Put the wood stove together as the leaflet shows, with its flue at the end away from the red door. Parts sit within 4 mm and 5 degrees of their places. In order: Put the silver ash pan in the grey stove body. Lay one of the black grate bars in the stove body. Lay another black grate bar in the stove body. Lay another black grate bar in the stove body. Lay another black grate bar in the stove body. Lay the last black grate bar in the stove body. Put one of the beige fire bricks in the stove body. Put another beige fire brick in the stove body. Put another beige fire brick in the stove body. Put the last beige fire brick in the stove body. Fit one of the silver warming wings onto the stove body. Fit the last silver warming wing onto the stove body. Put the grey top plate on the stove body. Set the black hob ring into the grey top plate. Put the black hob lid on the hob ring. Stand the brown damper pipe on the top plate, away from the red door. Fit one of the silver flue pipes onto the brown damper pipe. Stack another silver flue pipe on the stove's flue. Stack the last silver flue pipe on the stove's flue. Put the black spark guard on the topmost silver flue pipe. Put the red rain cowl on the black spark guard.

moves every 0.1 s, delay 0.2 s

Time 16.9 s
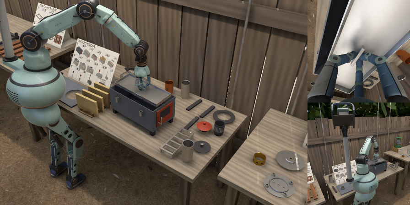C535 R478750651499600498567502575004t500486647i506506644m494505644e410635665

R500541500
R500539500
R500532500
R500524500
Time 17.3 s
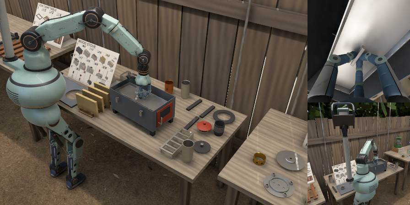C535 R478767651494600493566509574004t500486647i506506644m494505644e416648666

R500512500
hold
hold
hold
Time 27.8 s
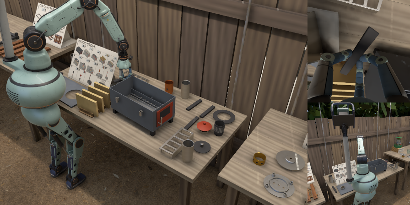C535 R447768713501600501553500415015t500474646i504508643m492508642e403633701

R507461452500495500500
R510478443500494500500t500527486i496478490m504484493
R513491438500495500500
R519498438500495500500i497478491m503484494
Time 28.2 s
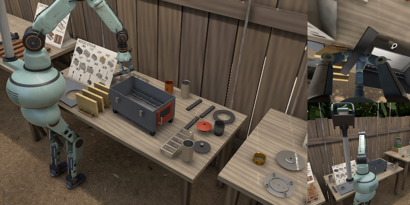C535 R450748695501600501559500419015t500474646i504508643m492508642e396617690

R525499440499494500500
R532499444499494500500
R538499448500495500500i498479492m502483494
R544500453500495499500
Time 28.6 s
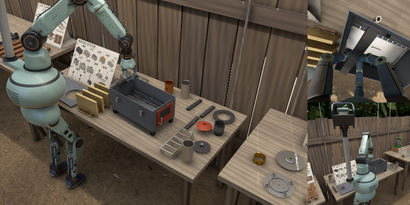C535 R459747669501600502565501424015t500474646i504507643m491507642e399619675

R548504456500495499500
R547514461500494499500
R543527466500494499500
R531541475500495499500
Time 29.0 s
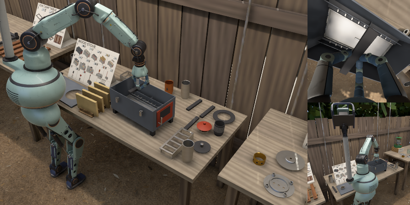C535 R478749649501600503571501430015t500474646i504507643m491507642e408631663

R519549484499497499500
R509543494499498499500
R503529500
R500515501t500528485i499479493m502483494
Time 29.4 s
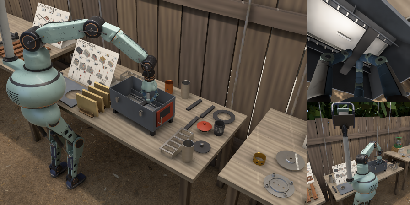C535 R490767639501600503575501434015t500474646i504507643m491507642e417655655

R500504501
hold
hold
R500499500
R500501500501499500500
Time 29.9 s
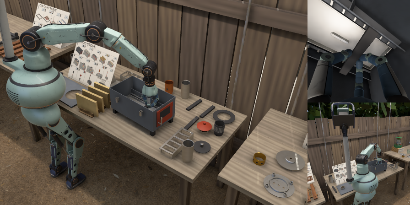C535 R490773639502600502576500435015t500474646i504507643m491507642e419662655

R500504499
R501504499
R501504500
R500505501500499500500
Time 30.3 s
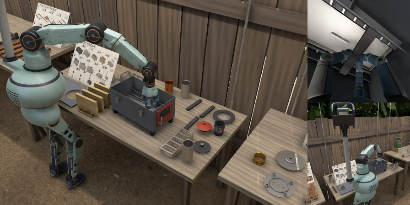C535 R491774639502600503576501435015t500473646i504507643m491507642e419663655

R499505500
R499504500
R500504500
R500504500
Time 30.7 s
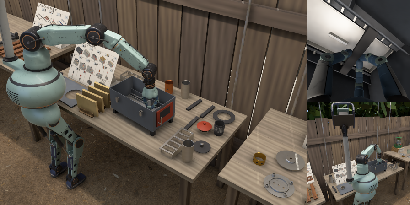C535 R491776639502600503577501436015t500473646i504507643m491507642e419665655

R500504500
R500504500
R500505500
R500505500
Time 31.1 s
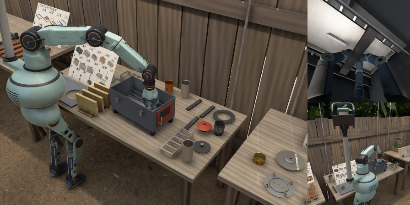C535 R491779639502600503577501436015t500473646i505507643m491507642e419667654

R500504500
R500504500
R500504500
R500504500
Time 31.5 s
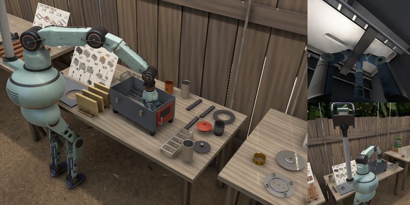C535 R491781639502600503577501436015t500473646i505507643m491507642e420669654

R500504500
R499503500
hold
hold
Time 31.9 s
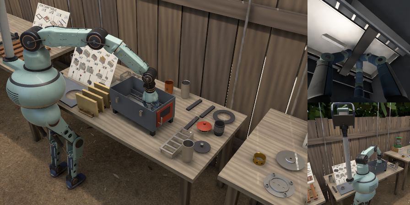C535 R491783639502600503577501436015t500474646i505507644m491507642e420671654

hold
R500499500
hold
hold
hold
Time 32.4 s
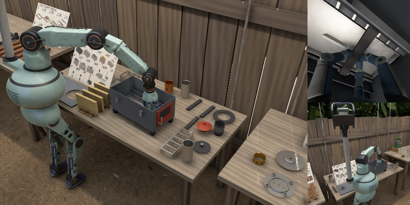C535 R491783639501600503577501436015t500474646i505507644m491507642e420671654

R500499500
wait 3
R500500500t500521490i496489494m502488496
Rt500506498i499496499m500496499
Rt500499500i501501500m499501500
Rt500497500i503501500m497502500
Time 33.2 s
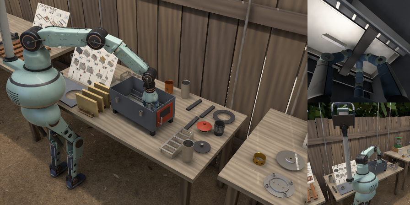C535 R491783639501600503577501436015t500473646i505508643m491507642e420671654

Rt500495500i507502501m494503501
Rt500493500i520507502m486506503
Rt500495500i523508502m486505503
Rt500501500i516505501
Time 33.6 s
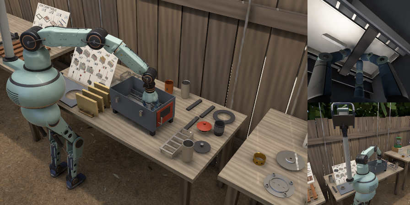C535 R491783639502600503577501436025t500469646i509510644m487510643e420671654

R500497500t500505500i505501501m495502501
R500488500m498501501
R500479500
R500476500
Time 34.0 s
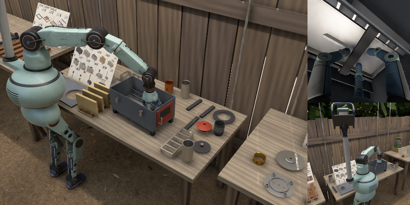C535 R491782639502600503577501436045t500469646i527516646m475515646e420671654

R499478500
R500487500
R500496500
hold
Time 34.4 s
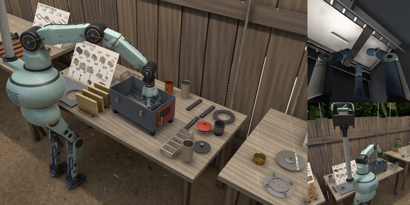C535 R491773639502600503577501436044t500470646i526515646m474515646e419663655

hold
R497487502500502500500t500492500i506504500m493504500
R492472506500503500500i507504500
R480462515500505500500
R468460524500507500500
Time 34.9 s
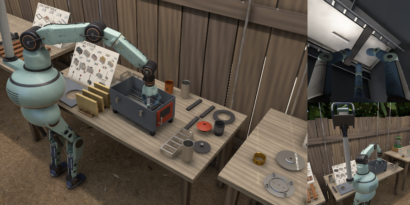C535 R490771639502600503576501435047t500468646i527516647m473516647e418660655

R458465531500509500500i501500500
R452473535500510501500
R449480538500509501500
R448485539500509501500
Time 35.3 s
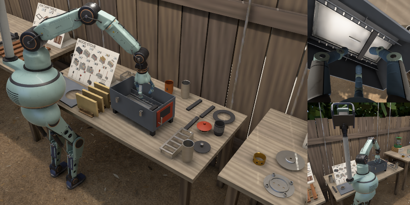C535 R478755648503600503569500428059t500462646i533519647m467519647e411636661

R448489538500509502500
R448491539500509502500
R448493539500509501500
R447495540501508501500
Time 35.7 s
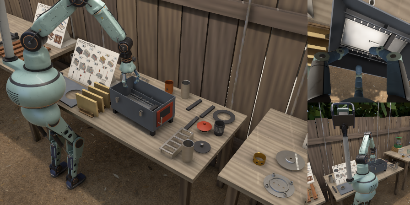C535 R455747664503600502559500419059t500462646i533519647m467519647e398617672

R447497539501508501500
R448498539500509501500
R448498539500508501500
R453499536501507501500
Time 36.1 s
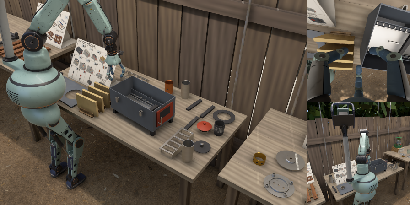C535 R432745681503600501548500412060t500462646i533519647m467519647e387607681

R463500528501506501500
R475500518501504501500
R487500509
R497500503500501501500
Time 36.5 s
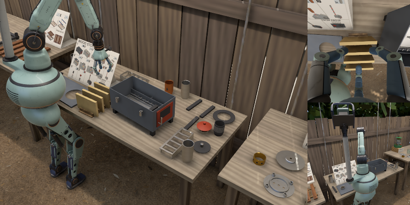C535 R412744696503600501538500407060t500462646i533519647m467519647e377601690

hold
hold
hold
B500498500
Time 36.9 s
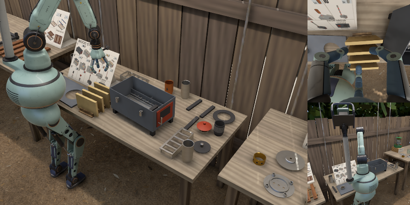C535 R409744699502600501536500407060t500462646i533519647m467519647e375601691

B500494500
B499489500
B499485500
B498481500
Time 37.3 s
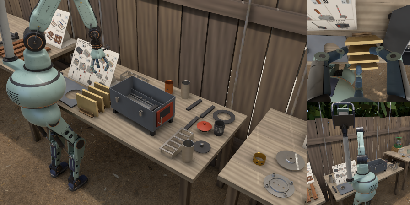C535 R409744698502600501536500407060t500462646i533519647m467519647e376601691

R500500500 B498478500
B498475500
B498472500
B498468500
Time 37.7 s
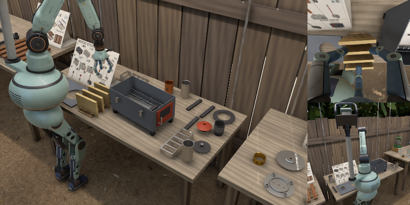C535 R415744693502600501536500407060t500462646i533519647m467519647e382601685

B498466500
B497464500
B497463500
B497463500
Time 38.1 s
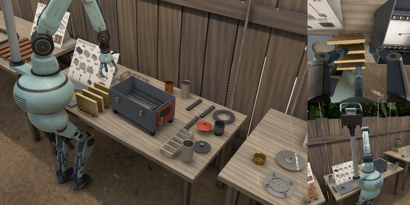C535 R426744684502600501536500407060t500462646i533519647m467519647e392601676

B497463500
B497462500
B497463500
B497463500
